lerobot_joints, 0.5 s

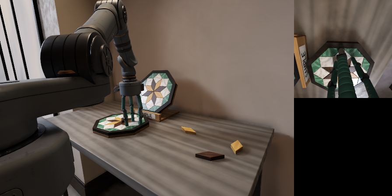R joints 1 -39 52 82 -14 52 62, 568 269 40, 1 1 -100, -62 -79 -1, 62. Torso joints 768. Base. Camera 70 -322 317, 70 68 -21, 69 -72 -6
{"j1.pos": 0.8, "j2.pos": -38.5, "j3.pos": 52.2, "j4.pos": 82.2, "j5.pos": -14.0, "j6.pos": 52.5, "j7.pos": 62.0, "grip.pos": 48, "t1.pos": 767.9, "forward.pos": 0.0, "left.pos": 0.0, "turn_left.pos": 0.0}

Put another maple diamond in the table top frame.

{"j1.pos": 1.2, "j2.pos": -38.1, "j3.pos": 50.9, "j4.pos": 82.3, "j5.pos": -14.4, "j6.pos": 53.9, "j7.pos": 60.8, "grip.pos": 44, "t1.pos": 767.9, "forward.pos": 0.0, "left.pos": 0.0, "turn_left.pos": 0.0}
